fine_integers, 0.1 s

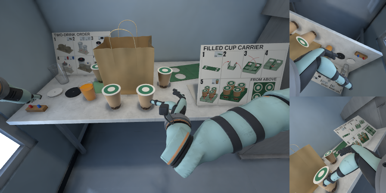R 567 -36 180, 80 56 -23, 57 -82 0, 81, tips 13 -10 103, 18 89 104, 3 90 105. L 519 455 216, 49 83 -27, -45 51 74, 81, tips 13 10 103, 18 -89 104, 3 -90 105. Base. Head 4 22. Camera 261 8 446, 75 6 -66, 7 -100 -2
56652,-3581,17970,-21040,-6685,-16711,8060,1271,-1040,10329,1777,8908,10424,342,8956,10524,51855,45548,21635,-1641,20580,12754,8060,1279,1038,10330,1781,-8906,10425,344,-8955,10524,0,0,0,697,3841

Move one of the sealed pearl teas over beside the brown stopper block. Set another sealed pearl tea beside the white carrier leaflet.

56668,-3587,17952,-21032,-6692,-16707,8060,1259,-1023,10334,1784,8896,10429,337,8944,10527,55000,43109,20699,2475,18497,13962,8060,1268,1036,10330,1783,-8905,10425,343,-8955,10525,-17,10,2,668,3842
